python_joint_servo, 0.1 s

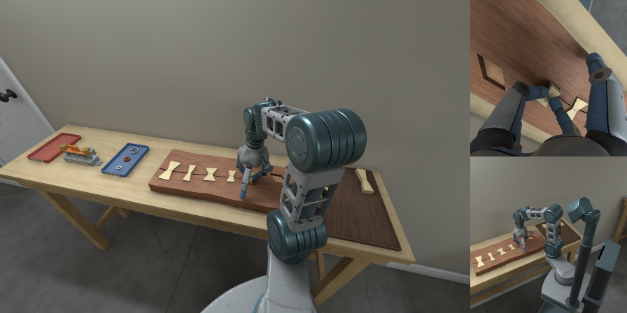R joints 29 -27 -4 124 -3 59 -52, 495 -84 71, 2 2 -100, 62 79 3, 7, tips 0 -13 156, 97 0 156, 0 12 157, -98 0 156. Torso joints 529. Base. Camera 19 136 647, 70 -23 -67, -31 -95 0
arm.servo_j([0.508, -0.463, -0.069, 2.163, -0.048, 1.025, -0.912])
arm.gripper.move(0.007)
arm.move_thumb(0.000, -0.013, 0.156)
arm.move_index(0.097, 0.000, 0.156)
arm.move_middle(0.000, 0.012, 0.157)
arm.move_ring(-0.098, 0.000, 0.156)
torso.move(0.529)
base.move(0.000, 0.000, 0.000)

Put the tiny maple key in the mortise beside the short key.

arm.servo_j([0.508, -0.463, -0.060, 2.174, -0.047, 1.003, -0.914])
arm.gripper.move(0.000)
arm.move_thumb(0.000, 0.004, 0.146)
arm.move_index(0.098, 0.000, 0.156)
arm.move_middle(0.000, -0.015, 0.139)
arm.move_ring(-0.097, 0.000, 0.156)
base.move(0.000, 0.000, 0.001)
